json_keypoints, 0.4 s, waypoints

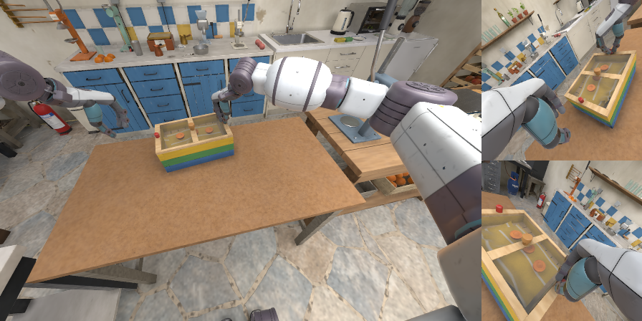R 835 -66 157, 1 0 -100, 87 49 1, 3, tips 22 44 153, 30 65 154, 5 71 155. L 740 320 241, 0 0 -100, -92 38 0, 36, tips 21 -30 153, 29 -86 154, 6 -86 154. Base. Head -12 50. Camera 203 -16 602, 63 -13 -76, -21 -98 0
{"right": {"points": [833.3, -66.7, 276.8, 824.7, -71.8, 156.7, 845.1, -60.4, 157.0], "thumb": [22.3, 44.2, 153.0], "index": [30.1, 65.3, 153.6], "middle": [5.3, 70.8, 154.7]}, "left": {"points": [740.4, 319.4, 360.9, 714.4, 330.3, 241.0, 765.8, 309.0, 240.9], "thumb": [21.3, -30.1, 152.8], "index": [29.4, -85.9, 154.5], "middle": [5.7, -86.3, 154.4]}, "base": [0.0, 0.0, 0.000], "head": [-0.209, 0.873]}

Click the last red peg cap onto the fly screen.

{"right": {"points": [835.6, -68.0, 270.4, 827.7, -72.2, 150.3, 845.1, -62.4, 150.5], "thumb": [23.6, 67.6, 144.3], "index": [29.2, 53.8, 148.8], "middle": [6.3, 60.6, 150.9]}, "left": {"points": [743.0, 319.2, 360.0, 716.8, 330.1, 240.1, 768.2, 308.8, 239.9], "thumb": [21.1, -30.2, 152.8], "index": [29.3, -85.8, 154.5], "middle": [6.0, -86.1, 154.4]}, "base": [0.0, 0.2, 0.000]}
